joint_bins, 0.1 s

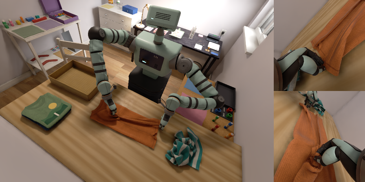R joints 120 36 -137 98 33 6 83, 503 -43 30, 0 0 -100, 47 88 0, 0, tips 12 35 103, 18 46 104, 4 47 104. L joints 32 72 -35 132 77 -101 103, 405 275 23, -14 -3 -99, -97 -18 14, 6, tips 13 -31 104, 18 -49 105, 4 -50 105. Torso joints 267. Base. Camera 873 245 794, -62 -24 -75, -49 86 12

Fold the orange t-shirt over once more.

128 128 128 128 128 128 128 41 128 127 128 128 129 128 128 128 128 128 128 128 128 128 128 128 38 128 128 128 128 128 128 128 128 128 128 128 128 128
